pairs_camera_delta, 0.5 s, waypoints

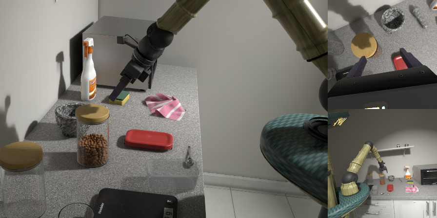R -140 -59 1086, -58 68 45, 20 -42 89, 95. Camera 654, 9 -90 -43

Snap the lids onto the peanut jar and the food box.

position x=+67 y=+48 z=+82 rotation rx=-0.3 ry=-3.1 rz=-4.8 grip=+15
